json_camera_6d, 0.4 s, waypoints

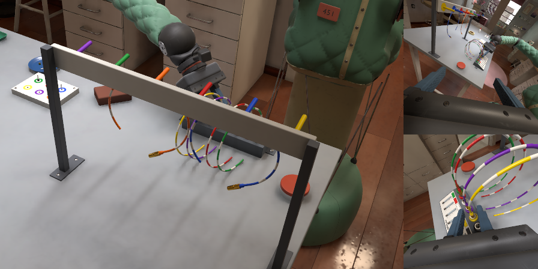R 47 -45 1104, 51 86 -2, -70 40 -58, 29. L 487 -24 849, -93 10 35, 17 -74 65, 110. Camera 1494, 8 -78 -62
{"right": {"position": [0.047, -0.045, 1.104], "rotation": [0.495, -0.312, -0.811, -0.704, 0.404, -0.584], "gripper": 0.029}, "left": {"position": [0.487, -0.024, 0.849], "rotation": [-0.322, -0.667, -0.672, 0.166, -0.738, 0.654], "gripper": 0.110}}

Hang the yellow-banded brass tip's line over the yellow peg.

{"right": {"position": [0.047, -0.047, 1.102], "rotation": [0.494, -0.311, -0.812, -0.705, 0.403, -0.583], "gripper": 0.000}, "left": {"position": [0.486, -0.024, 0.849], "rotation": [-0.321, -0.668, -0.671, 0.166, -0.737, 0.655], "gripper": 0.110}}
